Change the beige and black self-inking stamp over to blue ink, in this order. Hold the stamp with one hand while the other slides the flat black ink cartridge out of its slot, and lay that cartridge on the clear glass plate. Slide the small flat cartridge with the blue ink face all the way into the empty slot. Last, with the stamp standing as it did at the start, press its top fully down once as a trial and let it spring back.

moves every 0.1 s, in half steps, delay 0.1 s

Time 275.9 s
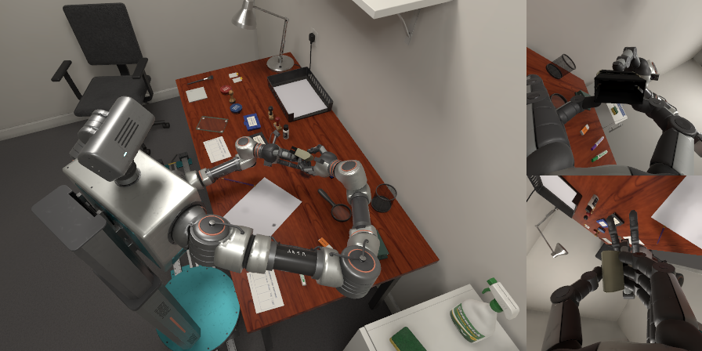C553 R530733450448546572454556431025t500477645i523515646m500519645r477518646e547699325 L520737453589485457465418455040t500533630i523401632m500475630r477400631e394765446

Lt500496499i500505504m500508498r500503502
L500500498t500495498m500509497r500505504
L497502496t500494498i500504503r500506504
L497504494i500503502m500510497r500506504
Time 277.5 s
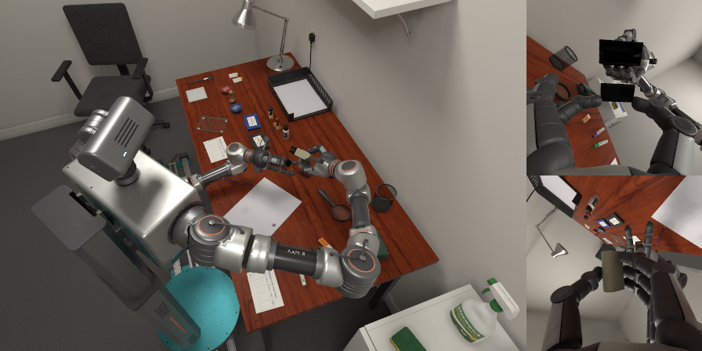C553 R529733450448546572454556431025t500477645i523515646m500519645r477518646e547699325 L510743450589485457465418455040t500533630i523417642m500476630r477416643e384770442

L496498503t500487495i500504502m500520490r500503501
L475492521
L453488540r500502501
L442490548502500502500
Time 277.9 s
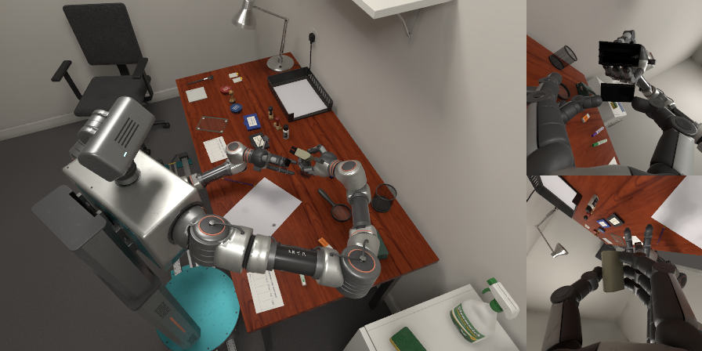C553 R530733450448546572454556431025t500477645i523515646m500519645r477518646e547699325 L508742452589485457465418456039t500533630i523420644m500476630r477420644e383770444

L440492550503500504500
L443494552506500509500
L447498555509500513500e455492553
L450502558512500518500e457484561
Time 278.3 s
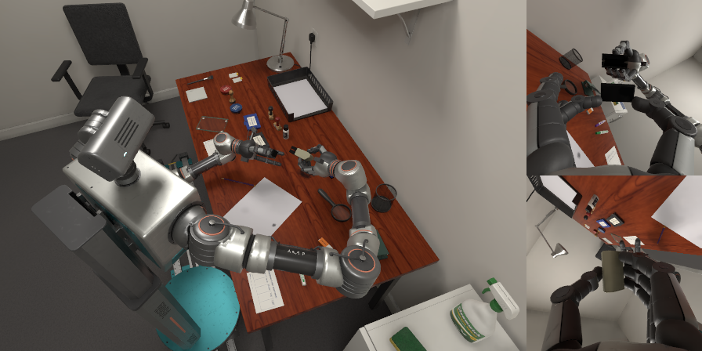C553 R529733450448546572454556431025t500477645i523515646m500519645r477518646e547699325 L495741463590490457468417454039t500533630i523421645m500476630r477422645e372771453

L450506560514502522500
L453508562517502525500
L453512564520502529500
L455512563520500531500
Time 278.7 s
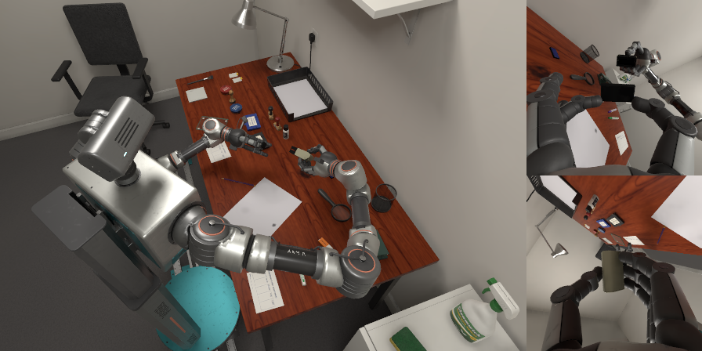C553 R529733450448546572454556431025t500477645i523515646m500519645r477518646e547699325 L485742476590509456481419445039t500533630i523421645m500476630r477422645e362766467

L455512562520500531500
L455512562520502531500
L455512563520502529500
L455512563520500529500e479452551
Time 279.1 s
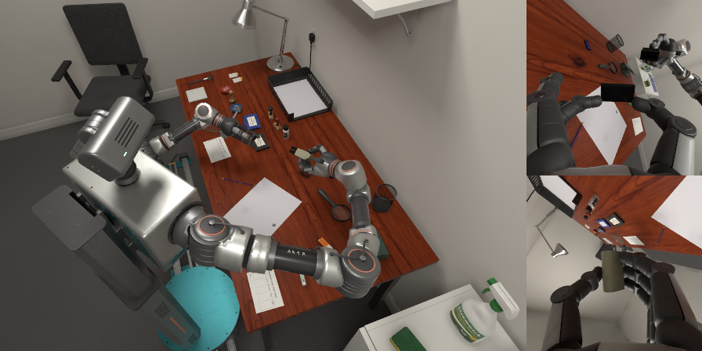C553 R529733450448546572454556431025t500477645i523515646m500519645r477518646e547699325 L474746490584535459499426433039t500533630i523421645m500476630r477422645e354755483

L455514562520500531500e484452546
L457512561520500531500
L457512563520502531500
L455512563520502531500
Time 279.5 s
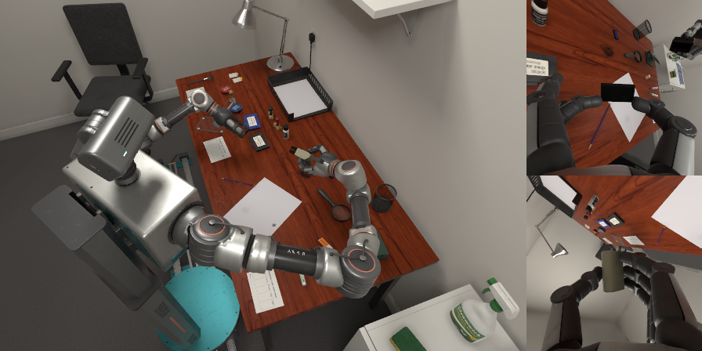C553 R529733450448546572454556431025t500477645i523515646m500519645r477518646e547699325 L464749503574558466514438423039t500533630i523421645m500476630r477422645e350745494

L455514562520500531500
L457514561520500531500
L457512561520500531500
L457512561520500531500
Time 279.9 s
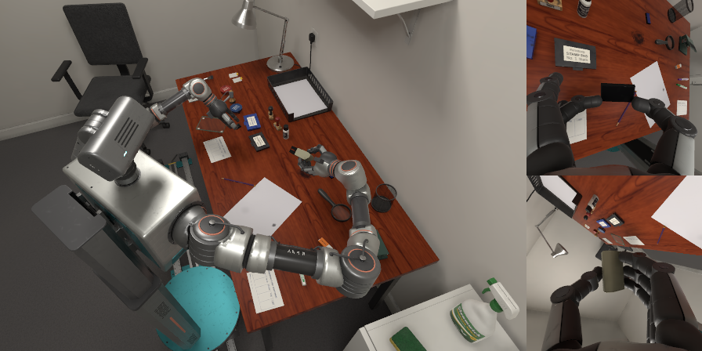C553 R529733450448546572454556431025t500477645i523515646m500519645r477518646e547699325 L454753517558578476526454415039t500533630i523421645m500476630r477422645e348734501

L457514561520500531500
Rm500484494r500484494 L457516561520500531500
L458516559520502531500
L459516561518502529500
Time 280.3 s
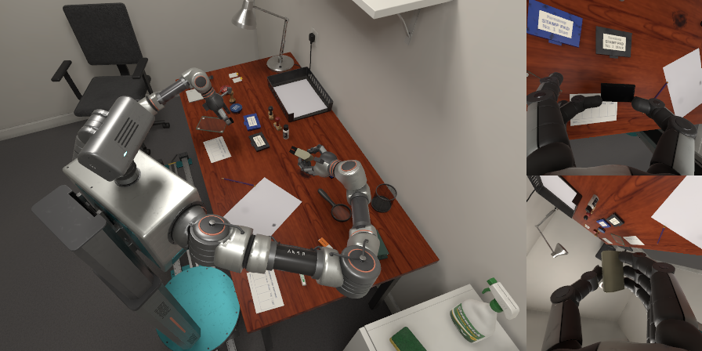C553 R529733450448546572454556431025t500477645i523515646m500519645r477518646e547699325 L444756531539591489534474410039t500533630i523421645m500476630r477422645e348725506

L457518561517500527500e508478511
L456524559517500523500
L456530559512500518500
L456534559509500513500
